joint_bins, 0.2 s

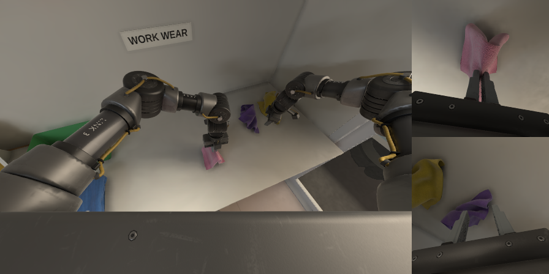R joints 88 37 -115 74 -53 -4 59, 646 -358 146, 25 0 -97, -91 34 -24, 45. L joints 83 -9 -110 78 -70 -3 11, 465 -45 125, 0 0 -100, 22 -98 0, 6. Torso joints 844. Base. Head 0 56. Camera 121 0 747, 56 0 -83, 0 -100 0

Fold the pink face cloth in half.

130 129 128 129 127 128 129 103 140 129 132 139 124 136 137 13 125 128 128 128 128 128
